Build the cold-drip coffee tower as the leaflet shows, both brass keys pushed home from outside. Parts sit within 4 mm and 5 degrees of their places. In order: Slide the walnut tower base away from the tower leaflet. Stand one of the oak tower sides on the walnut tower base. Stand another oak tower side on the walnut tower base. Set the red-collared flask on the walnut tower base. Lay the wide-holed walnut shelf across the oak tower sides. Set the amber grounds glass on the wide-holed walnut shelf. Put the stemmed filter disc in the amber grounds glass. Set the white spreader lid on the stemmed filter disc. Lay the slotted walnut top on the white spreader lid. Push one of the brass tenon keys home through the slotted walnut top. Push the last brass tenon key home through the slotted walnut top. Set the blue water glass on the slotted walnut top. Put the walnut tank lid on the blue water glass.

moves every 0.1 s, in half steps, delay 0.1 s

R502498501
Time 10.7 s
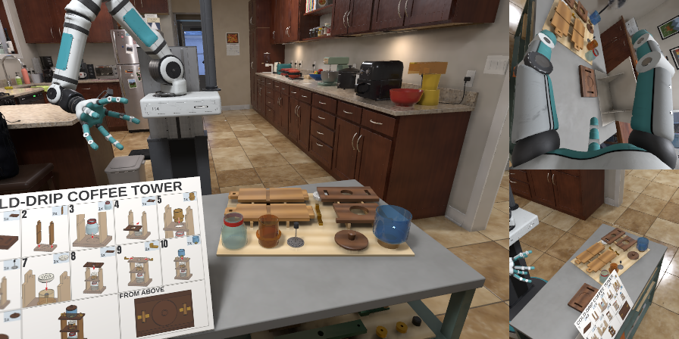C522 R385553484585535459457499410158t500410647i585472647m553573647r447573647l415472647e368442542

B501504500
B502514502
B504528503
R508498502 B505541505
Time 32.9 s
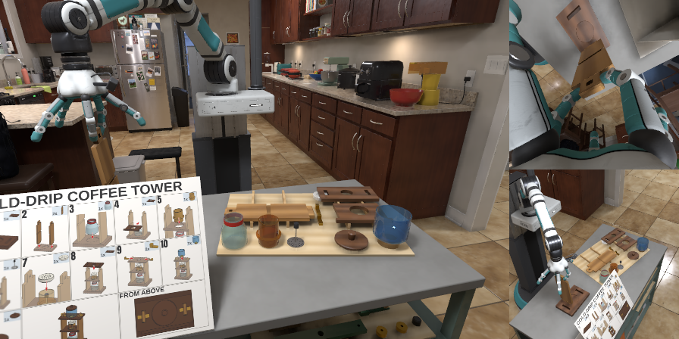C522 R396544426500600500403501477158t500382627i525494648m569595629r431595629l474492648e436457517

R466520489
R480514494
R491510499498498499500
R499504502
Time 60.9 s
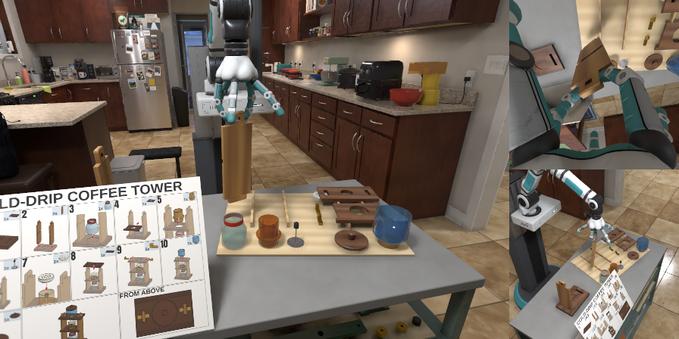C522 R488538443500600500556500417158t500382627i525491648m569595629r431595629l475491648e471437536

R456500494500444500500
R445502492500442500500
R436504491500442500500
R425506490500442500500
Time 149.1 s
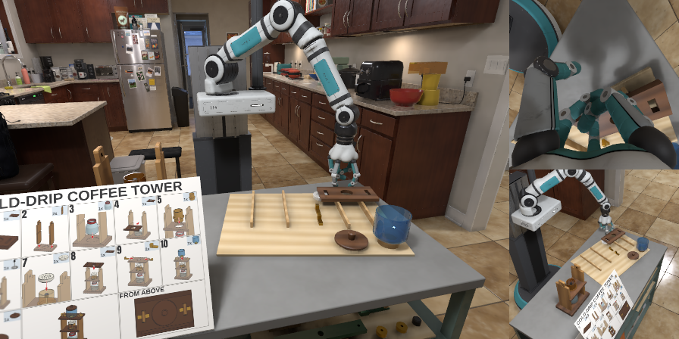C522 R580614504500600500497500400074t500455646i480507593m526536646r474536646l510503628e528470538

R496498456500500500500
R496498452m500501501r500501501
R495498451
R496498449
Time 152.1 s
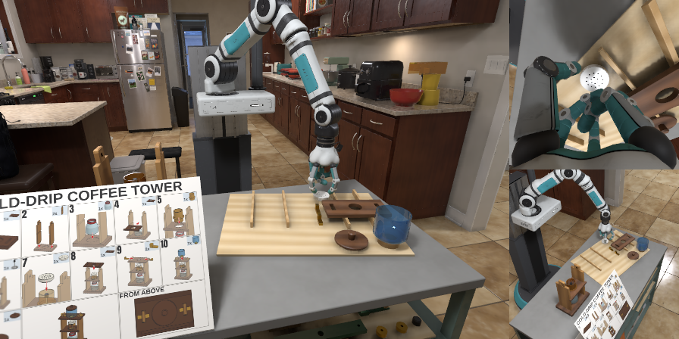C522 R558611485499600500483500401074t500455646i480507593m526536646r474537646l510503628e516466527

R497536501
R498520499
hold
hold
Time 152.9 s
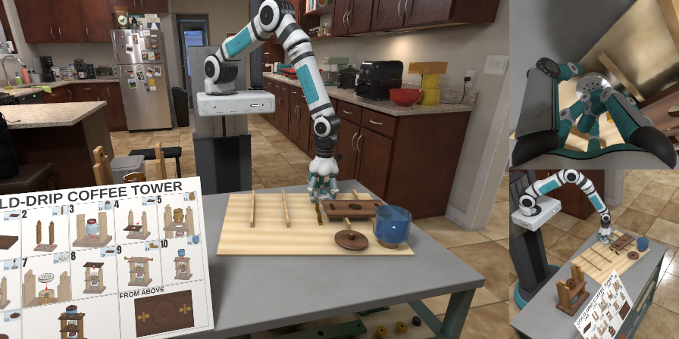C522 R558619485499600500482500402065t500461647i480507593m525534647r475534647l510503628e518471524

Rt500505500m495494500r505494500
hold
Rt500504499m496494499r505493499
R498498503t500506498m494492498r506491498
Rt500507497m492491497r507490497
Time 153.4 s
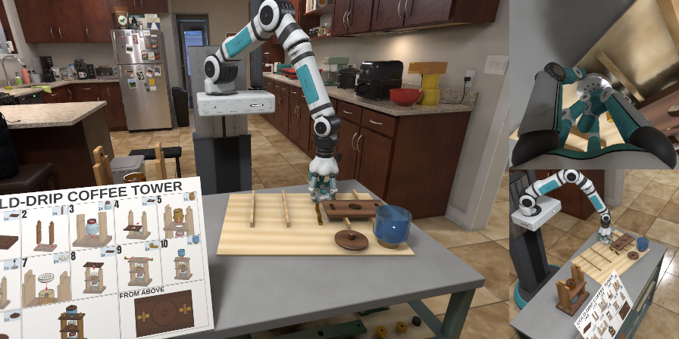C522 R558619485499600500482500402054t500466647i480507593m521528648r479529648l510503628e518471524

Rt500509496m491490495r507489495
Rt500511495m491491495r508489495
Rt500513494m491492495
hold
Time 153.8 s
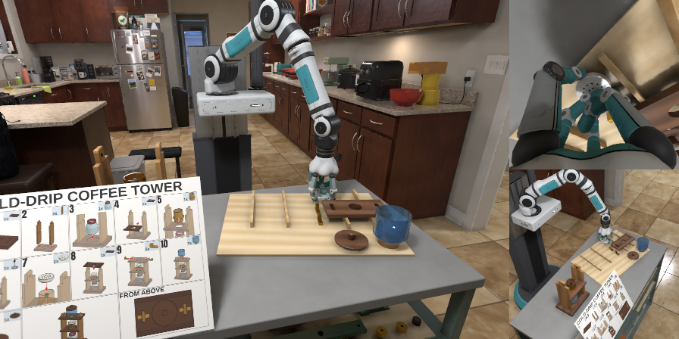C522 R558619485499600500482500402052t500465647i480507593m520526647r479527647l510503628e518471525

hold
R497494501
R497488501
R497476501
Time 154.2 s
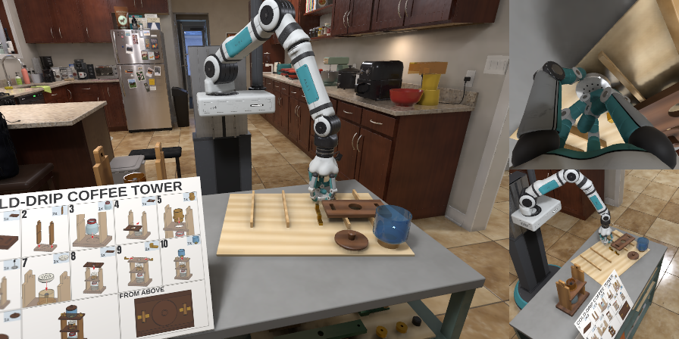C522 R558619485499600500482500402052t500466646i480507593m520527647r479527647l510503628e518471525

R499468502
R499466502
R499470502
hold
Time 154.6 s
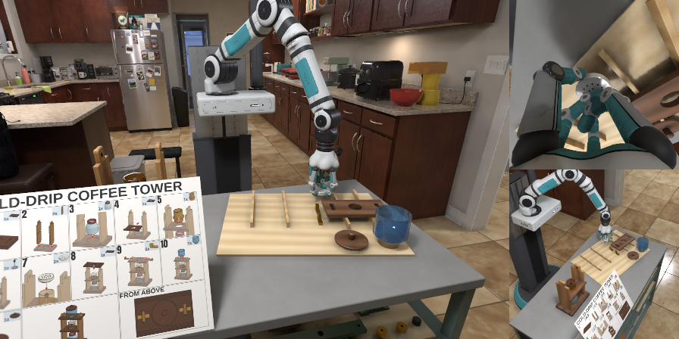C522 R558613485499600500482500402052t500466646i480507593m520527647r479527647l510503628e516467526

R497492501
hold
hold
R476486500
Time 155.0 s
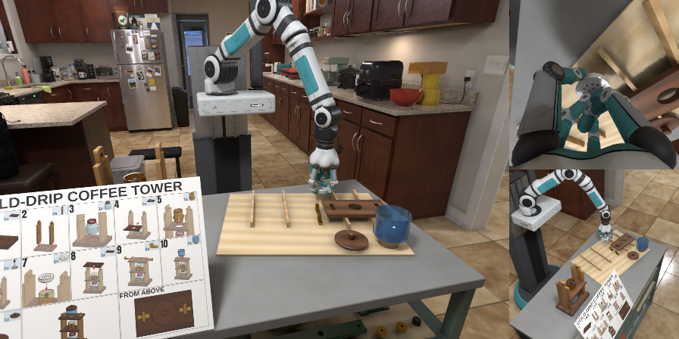C522 R558611485499600500482500402052t500466646i480507593m520527647r479527647l510503628e516466527

R451474498
R426464496
R410460495
R401458493
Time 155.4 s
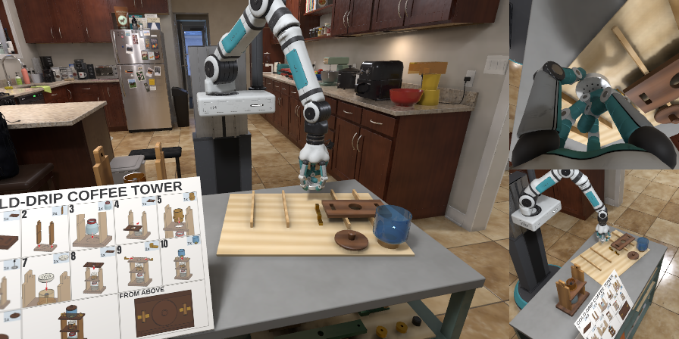C522 R546606484500600500482500402052t500466646i480507593m520527647r479527647l510503628e510460527

R398458494
R396460493500498500500
R396460493
R396460493502498501500
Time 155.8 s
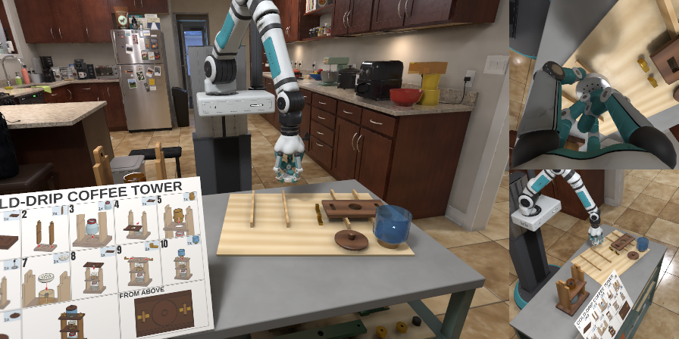C522 R525598482500600500483500401052t500466646i480507593m520527647r479527647l510503628e497450528

R397460491501496503500
R397460491
R396460490500496500500
R396460490500496500500
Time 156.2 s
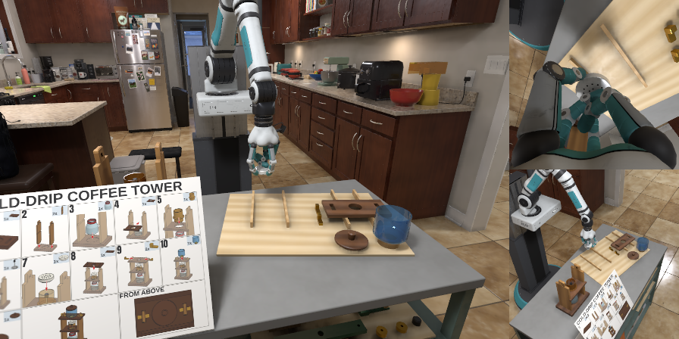C522 R503590480500600500485500401052t500466646i480507593m520527647r479527647l510503628e484443531

R397462488499496502500
R397462488501494503500
R396462486501492503500
R396462486500486500500
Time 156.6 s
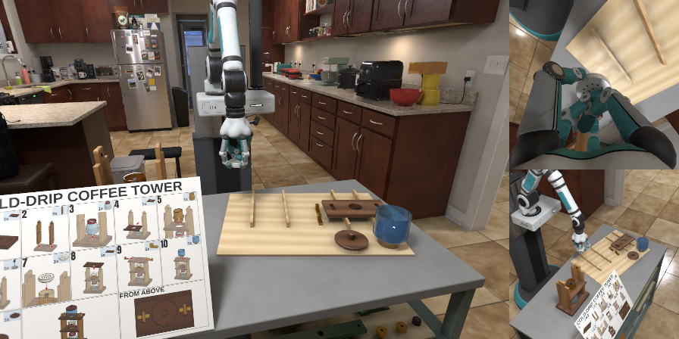C522 R481582477500600500489500401052t500466646i480507593m520527647r479527647l510503628e472437536

R397462484500480500500
R398460487501478503500
R396460490501478503500
R397462488499482502500
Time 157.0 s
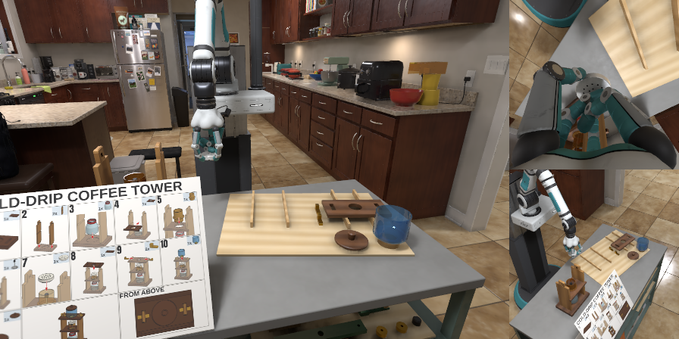C522 R460574474500600500503500400052t500466646i480507593m520527647r479527647l510503628e463435540

R397464484499488502500
R397464477501490503500
R399466471501492503500
R402470463500494500500
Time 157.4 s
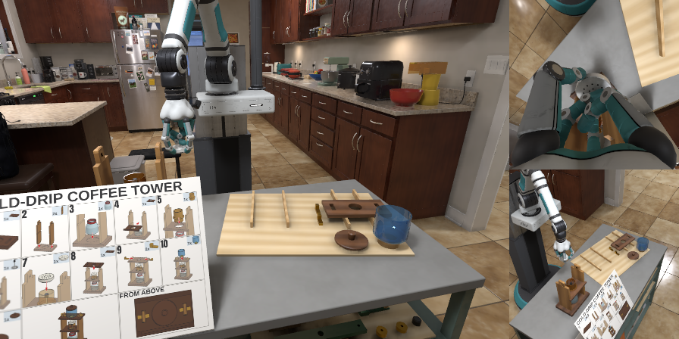C522 R438566470500600500513500401052t500466646i480507593m520527647r479527647l510503628e456434543

R405472455500496500500
R414478442499496502500
R430486429499496502500
R456500415499496502500
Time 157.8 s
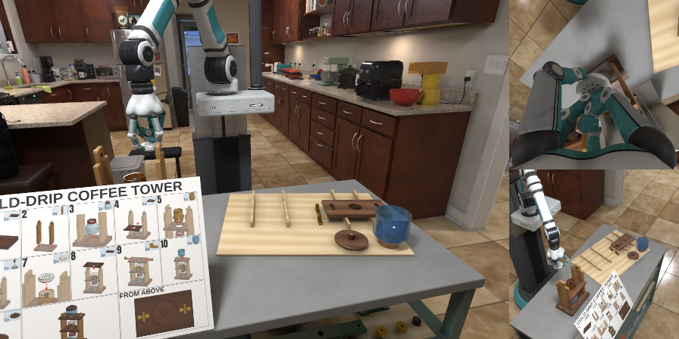C522 R419562459500600500516500401052t500466646i480507593m520527647r479527647l510503628e448438537

R482512408
R504518408499498502500
R514520415
R514520437
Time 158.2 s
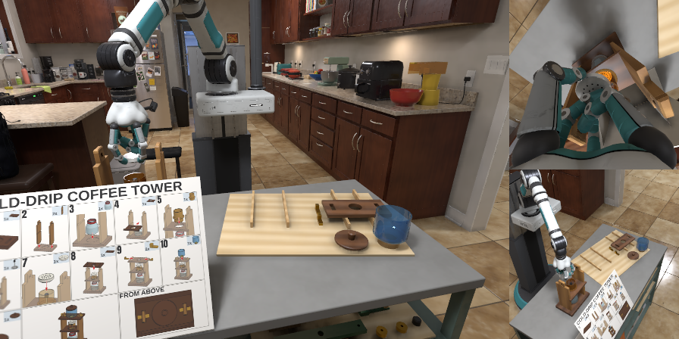C522 R416564439500600500518500402052t500466646i480507593m520527647r479527647l510503628e444448524

R510520461
R503512481
R503504492
R501498498
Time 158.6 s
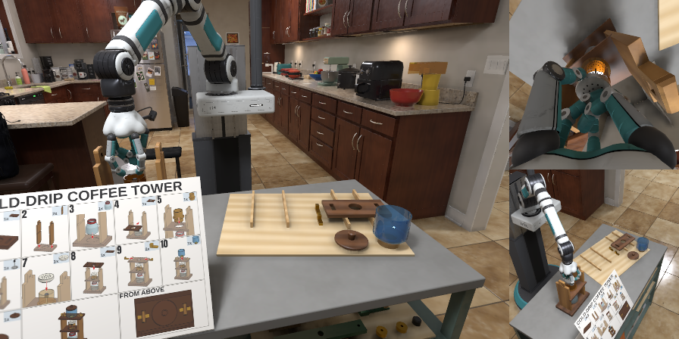C522 R417568431500600500518500402052t500466646i480507593m520527647r479527647l510503628e444455516

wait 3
R501498503
R502498504
hold
hold
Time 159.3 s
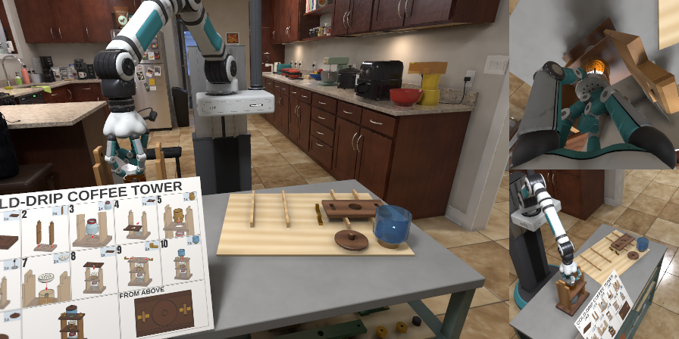C522 R418569431500600500518500402052t500466646i480507593m520527647r479527647l510503628e444455516

R501498503
hold
R501500503
R502506501
R503514499
R502518501
R501516503
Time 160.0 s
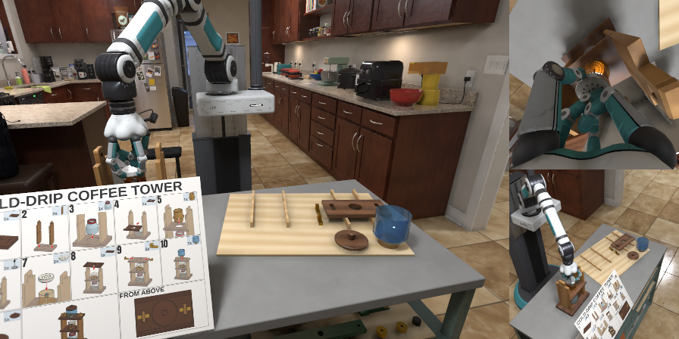C522 R418570431500600500518500402052t500466646i480507593m520527647r479527647l510503628e444456515

R499508502
R497500501
R497498501500500500500
R497498501
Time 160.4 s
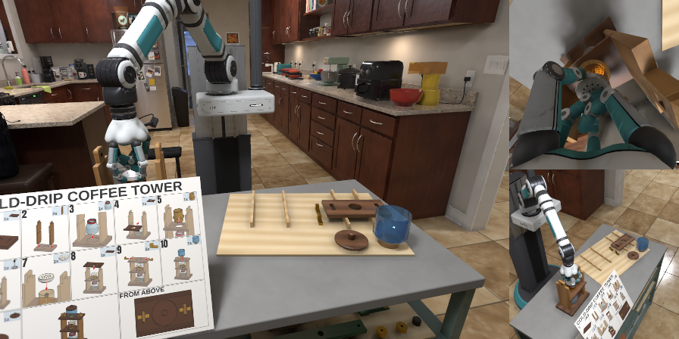C522 R418573430500600500518500402052t500466646i480507593m519527647r478527647l510503628e443457514

hold
hold
hold
Rt500487500m505506500r495507500
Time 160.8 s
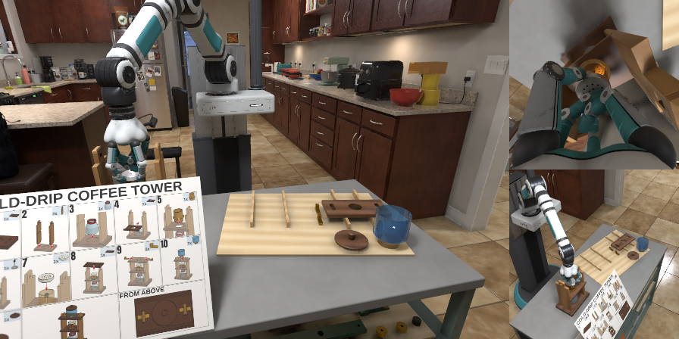C522 R417573430500600500518500402052t500466646i480507593m520527647r478527647l510503628e443457514

Rt500486500m504505499r496506500
Rt500486500m503505499
Rt500495500m505507500r496506500
Rt500501500r498504499
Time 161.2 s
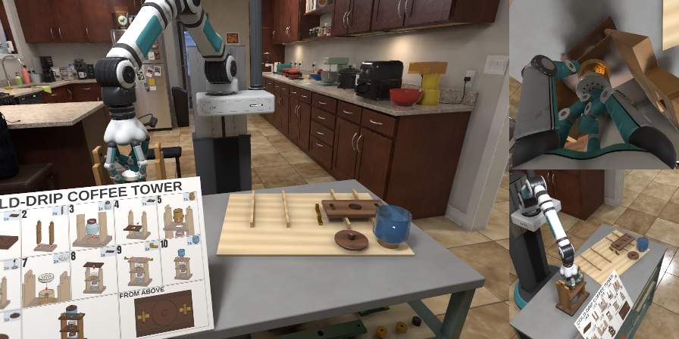C522 R417573430500600500518500402070t500452646i480507593m523532646r475533647l510503628e443457514

Rt500503501m503503501
Rr500501500
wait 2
Rr501500500
hold
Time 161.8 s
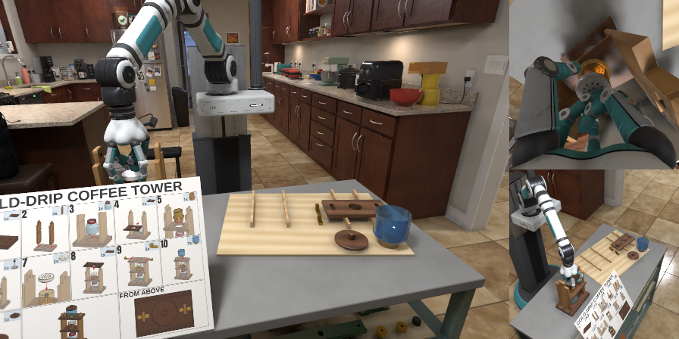C522 R417573430500600500518500402075t500455647i480507593m527536647r473537647l510503628e443457514

hold
R502476501
R502452501
R501436503
R505432503494500501500
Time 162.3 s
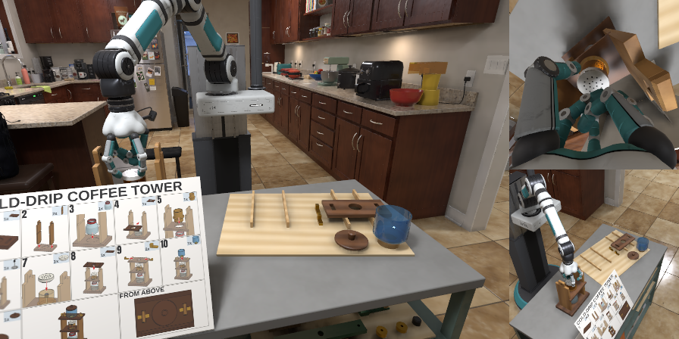C522 R417567430500600500518500402074t500455647i480507593m527536647r474537647l510503628e444456516

R519424503479502505500
R537420506463504509500
R556418506452504511500
R570422504448504509500
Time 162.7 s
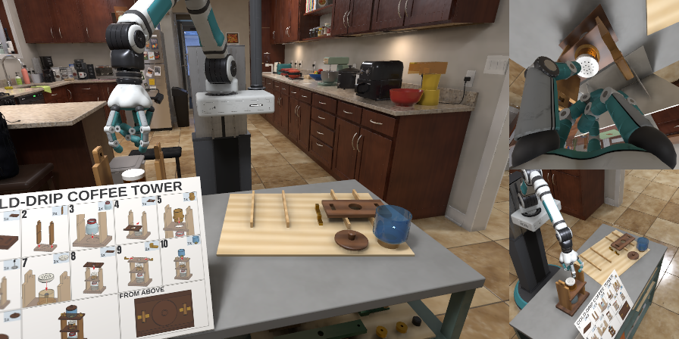C522 R423551430495598481516482403074t500455647i480507593m527536647r474537647l510503628e448444527

R582430500452502504500
R589440497455502499500
R595452494462500496500
R600460495470500492500
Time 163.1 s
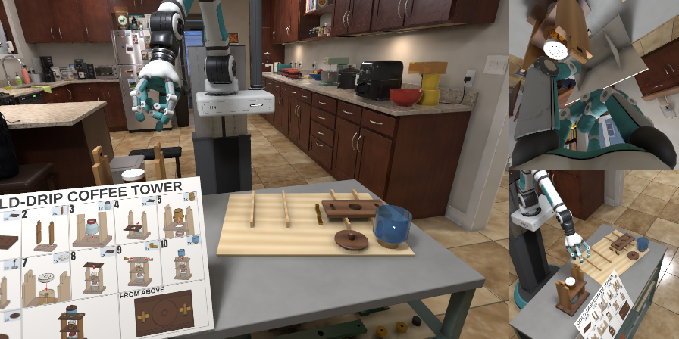C522 R441536429492585448515450415074t500455647i480507593m527536647r474537647l510503628e458432546

R603468494477498487500
R603476494484498484500
R604488496493498486500
R606494497498496484500
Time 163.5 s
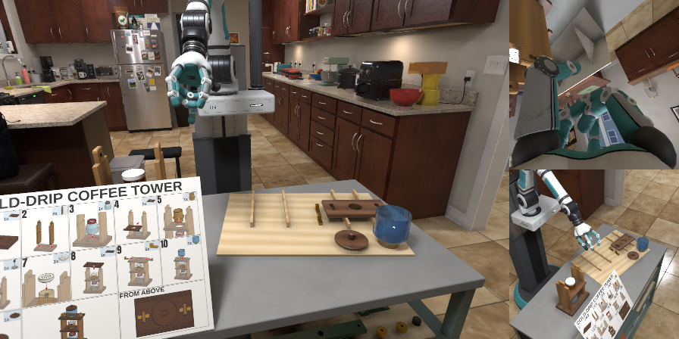C522 R463530427499577436511437423074t500455647i480507593m527536647r474537647l510503628e463429554

R607500495501496484500
R606506497501496484500
R605514501501496484500
R604520503501498484500
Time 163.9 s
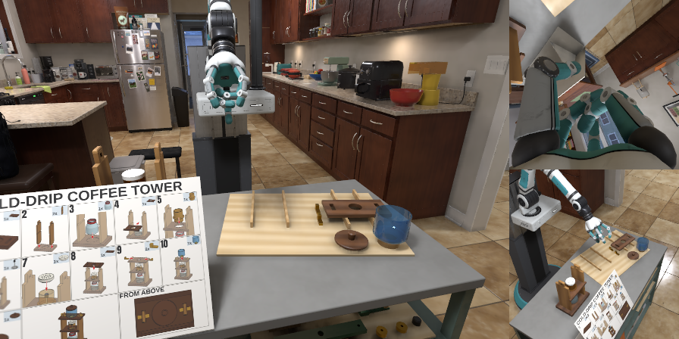C522 R486531426509577437506436423074t500455647i480507593m527536647r474537647l510503628e467430552

R604524503503498485500
R602530506503496485500
R600536509502496487500
R597538510503498488500
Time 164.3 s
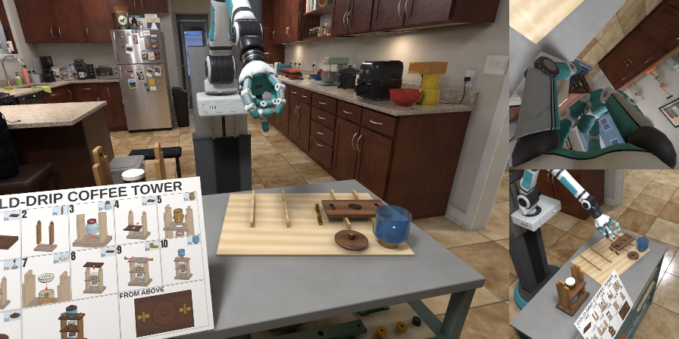C522 R509538426518577439500438422074t500455647i480507593m527536647r474537647l510503628e472432547

R596544512506498487500
R595548513506498487500
R593552517508498491500
R589554519512498493500
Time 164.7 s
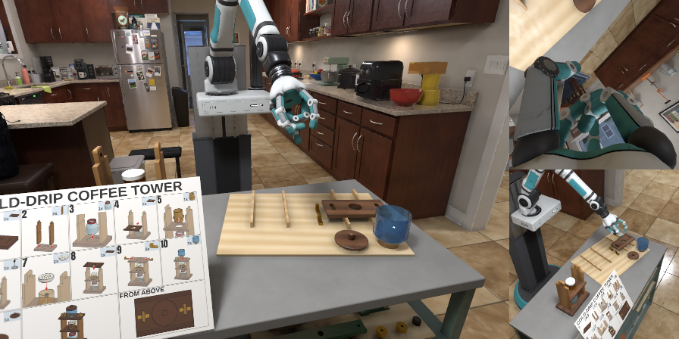C522 R530548428525578442496441419074t500455647i480507593m527536647r474537647l510503628e480437540

R588556520516498494500
R584560523521498497500
R581562523525498502500
R579566526525500505500
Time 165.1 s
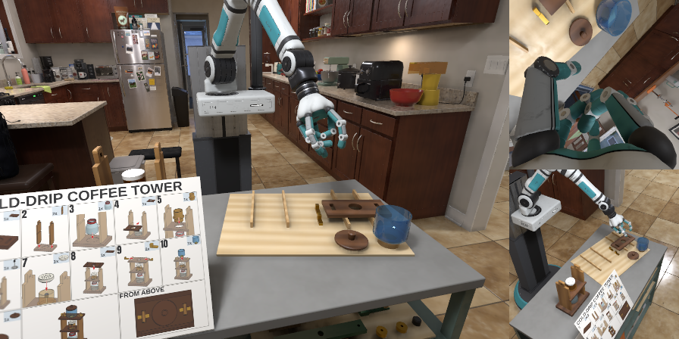C522 R548561433527584453496453412074t500455647i480507593m527536647r474537647l510503628e490444532

R575568529528500509500
R571570531529500510500
R567572533532500514500
R563576535532502517500
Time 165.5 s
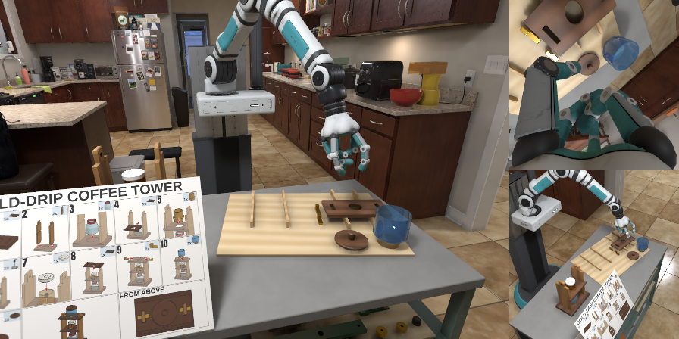C522 R565576439520594472498472404074t500455647i480507593m527536647r474537647l510503628e502456525

R558578536532502521500
R552576537530502520500
R538564533523502516500
R522546525515502513500
